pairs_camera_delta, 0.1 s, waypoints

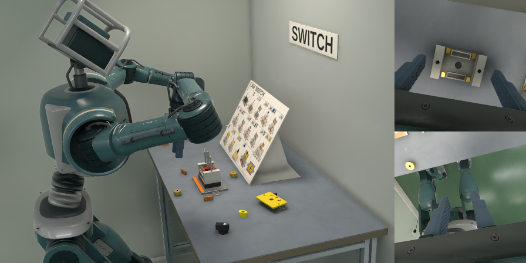R -59 58 1469, -10 95 30, 25 32 -91, 33. L 1 -24 2167, 1 77 64, 99 -12 13, 103. Base. Camera 1586, -7 -93 -35

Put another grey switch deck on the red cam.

R: position x=+0 y=+1 z=+0 | L: position x=+0 y=+1 z=+0 rotation rx=+0.2 ry=+0.2 rz=-0.1 | base forward=+0 left=+0 turn_left=+0.0
